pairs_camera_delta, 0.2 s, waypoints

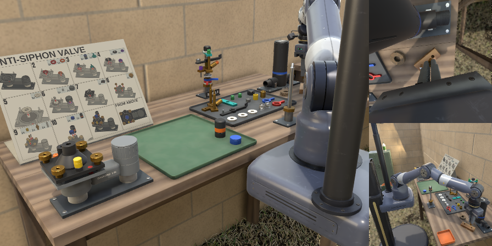R 486 -203 1447, 5 93 37, 67 -31 67, 6. Base. Camera 443, -4 -93 -37

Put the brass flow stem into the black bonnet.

position x=-30 y=-7 z=-35 grip=-6 | base forward=+0 left=+0 turn_left=+0.0
